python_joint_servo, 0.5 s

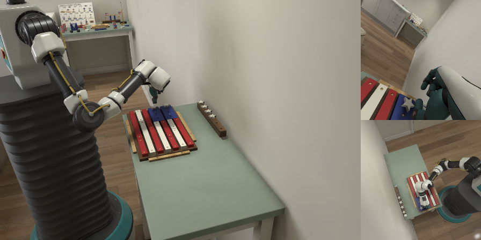R joints 3 36 115 80 -75 -47, 415 -214 84, 11 28 -95, 41 86 30, 11, tips 18 29 106, 18 66 108, 7 43 74, -10 40 66, -21 39 60. Torso joints 399. Base. Camera -209 -1294 663, 51 71 -49, 80 -60 -4
arm.servo_j([0.048, 0.637, 2.002, 1.396, -1.300, -0.817])
arm.gripper.move(0.011)
arm.move_thumb(0.018, 0.029, 0.106)
arm.move_index(0.018, 0.066, 0.108)
arm.move_middle(0.007, 0.043, 0.074)
arm.move_ring(-0.010, 0.040, 0.066)
arm.move_little(-0.021, 0.039, 0.060)
torso.move(0.399)
base.move(0.000, 0.000, 0.000)

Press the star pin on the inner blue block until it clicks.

arm.servo_j([0.067, 0.662, 1.956, 1.488, -1.303, -0.806])
arm.move_thumb(0.018, 0.028, 0.106)
arm.move_index(0.017, 0.067, 0.109)
arm.move_middle(0.007, 0.043, 0.075)
arm.move_little(-0.021, 0.039, 0.059)
